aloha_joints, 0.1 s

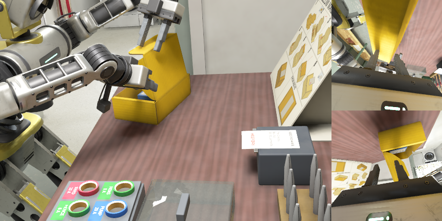R joints 114 63 -101 113 -46 49 -39, 426 -111 943, 17 79 -59, -98 21 0, 42. L joints 115 16 -87 68 139 -95 136, 420 -18 1022, -30 -43 -85, 93 -31 -17, 42. Torso joints 226. Base. Camera 793 -1134 1377, -27 86 -42, 96 25 -9
[2.010, 0.278, -1.517, 1.180, 2.424, -1.662, 2.369, 0.38, 1.984, 1.107, -1.771, 1.977, -0.800, 0.854, -0.684, 0.39, 0.226, 0.000, 0.000, 0.000]

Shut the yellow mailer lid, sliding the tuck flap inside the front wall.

[2.007, 0.278, -1.519, 1.179, 2.421, -1.661, 2.364, 0.38, 1.903, 1.012, -1.760, 1.807, -0.772, 0.939, -0.829, 0.39, 0.226, 0.000, 0.000, 0.000]
